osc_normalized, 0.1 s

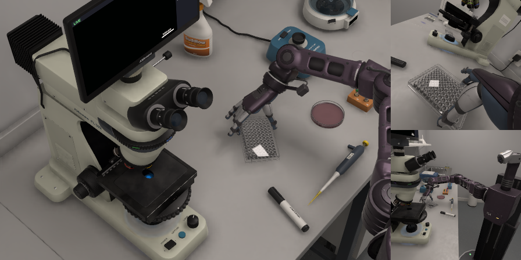R 267 -552 45, -2 26 -97, 96 26 5, 81, tips 15 -6 104, 21 113 89, 1 83 105, -12 80 102, -30 101 74. Camera 453 492 1298, -2 -64 -77, -100 5 -2

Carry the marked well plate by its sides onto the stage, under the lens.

[0.000, -0.002, 0.004, 0.000, 0.000, 0.000, -0.91, -0.022, 0.003, -0.003, 0.000, 0.000, 0.000, 0.000, 0.000, 0.000, 0.000, 0.000, 0.000, 0.000, 0.000, 0.000]
